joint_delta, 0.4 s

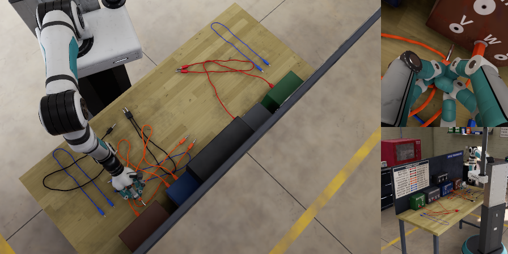R joints 8 70 114 -23 -50 106, 589 5 54, 70 21 -69, 7 -97 -22, 2, tips 0 -9 141, 7 0 139, -6 0 133, 1 12 143, -11 -8 144. Torso joints 932. Base. Camera 759 124 1351, -27 15 -95, 37 93 4

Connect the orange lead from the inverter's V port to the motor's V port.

R499500500502500499508t500493504i508496505m514511511r493497501l498504501 B500500500
